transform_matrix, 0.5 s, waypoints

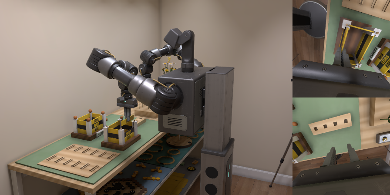R 455 -335 190, 0 0 -100, -1 -100 0, 37. L 405 -1 166, 0 0 -100, 100 0 0, 3. Base. Camera -464 1445 727, 44 -86 -25, -89 -45 -2
right matrix: 1.000 -0.005 0.002 0.455 -0.005 -1.000 -0.001 -0.335 0.002 0.001 -1.000 0.190; gripper: 0.037
left matrix: -0.001 1.000 0.002 0.405 1.000 0.001 -0.002 -0.001 -0.002 0.002 -1.000 0.166; gripper: 0.003
base: 0.000 0.000 0.000

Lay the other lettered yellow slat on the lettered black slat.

left matrix: -0.001 1.000 0.004 0.404 1.000 0.001 0.000 -0.003 0.000 0.004 -1.000 0.163; gripper: 0.000
